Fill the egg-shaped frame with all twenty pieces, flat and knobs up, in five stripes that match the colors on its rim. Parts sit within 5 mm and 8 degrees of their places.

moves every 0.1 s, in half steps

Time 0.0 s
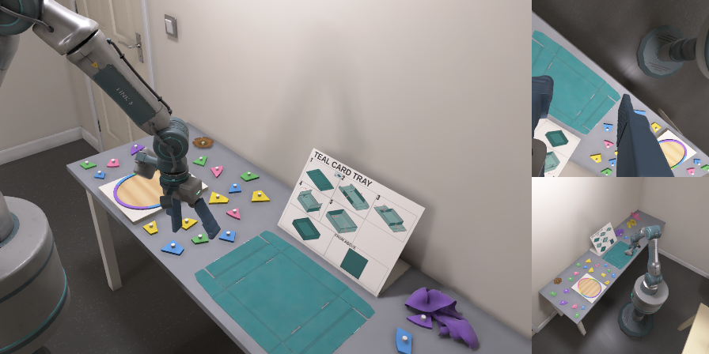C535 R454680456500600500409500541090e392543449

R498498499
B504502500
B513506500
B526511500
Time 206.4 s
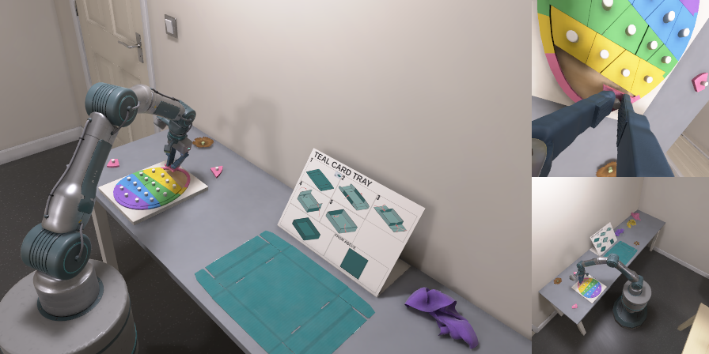C535 R420735612477596518424471557010e402628522

R487502511503516499500
R496500502502506501500
hold
hold
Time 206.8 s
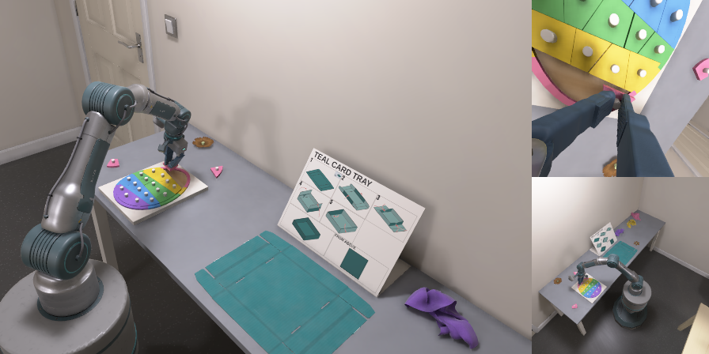C535 R418736613478595521428470563010e401628522

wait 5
R502498497
hold
R499498497
hold
hold
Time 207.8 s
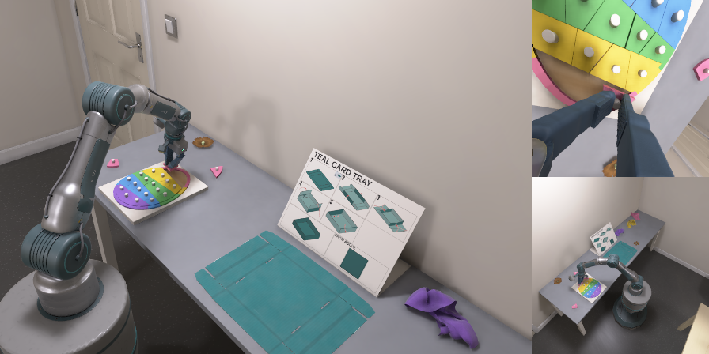C535 R418736613478595521428470563010e401628522

hold
R503506495498500499500
R507516492
R506520494
R502516497
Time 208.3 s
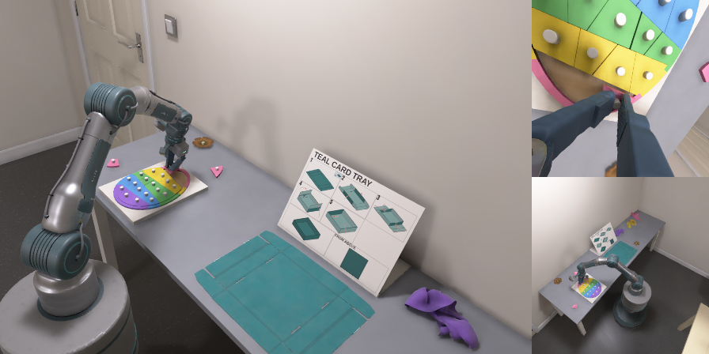C535 R419739612478596520428471563010e402629523

R498514499
R497512501
R495508501
R493502505
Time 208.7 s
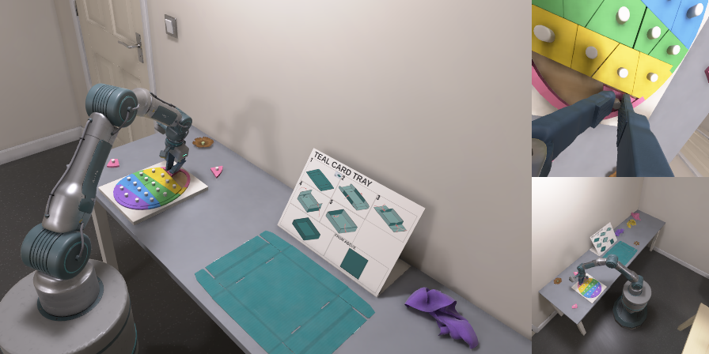C535 R419742613479596520428471563010e402630524

R490500506
R491498504
R495498501
R497500501
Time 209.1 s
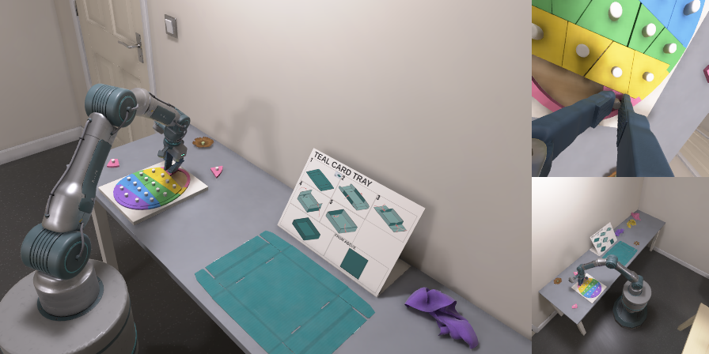C535 R417742614479596520428471563010e401631525

hold
hold
R500498500500500500510
R500498500500500500504
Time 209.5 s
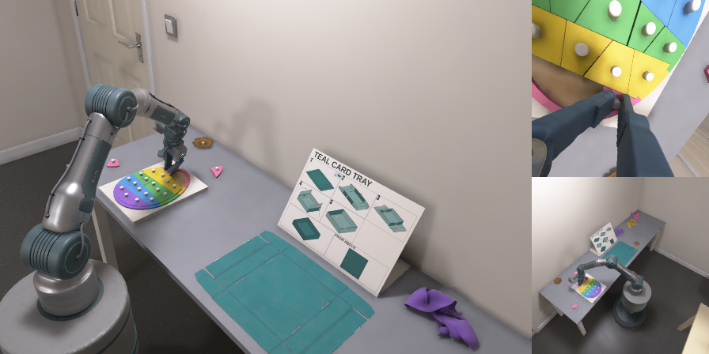C535 R417743614479596520428471563011e401631526

R499498497
R499498497
hold
hold
hold
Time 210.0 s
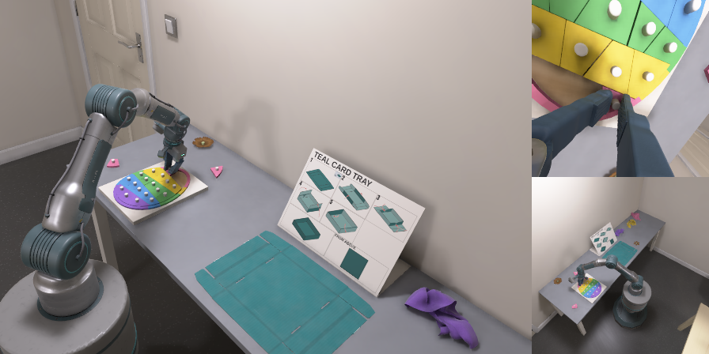C535 R417743614479596520428471563014e401631526

R499486497
R501474498
R503464499
R509464501500500500503
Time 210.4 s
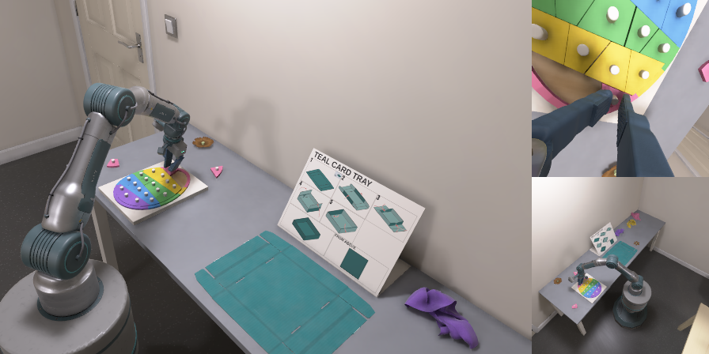C535 R417739614479596520428471563014e401629524

R529470505
R554480510502500501500
R586494519
R612504525502498501500
